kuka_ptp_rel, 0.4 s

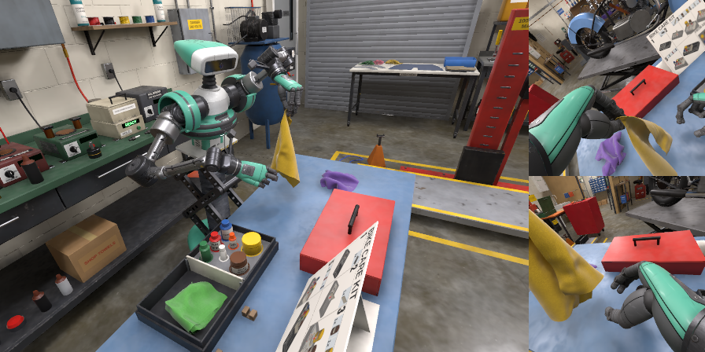R joints 26 60 -8 105 97 -58 26, 525 -233 165, -6 76 -65, 100 9 0, 33, tips 15 23 125, 23 71 125, 7 70 125, -10 40 66, -21 40 59. L joints 133 14 -95 85 85 -70 69, 541 -99 364, 12 -15 -98, -98 16 -15, 0, tips 15 -42 125, 25 -50 125, 7 -51 127, -10 -43 56, -22 -41 51. Torso joints 226. Base. Camera 1037 -955 663, -51 70 -49, 82 56 -5

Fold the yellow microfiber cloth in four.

R: PTP_REL {A1 -0.04, A2 -0.02, A3 -0.01, A4 -0.03, A5 0.00, A6 0.02, A7 -0.05}
L: PTP_REL {A1 -0.03, A2 1.93, A3 -0.37, A4 2.21, A5 -0.19, A6 4.33, A7 -8.45}
L: GRIP(0.5)
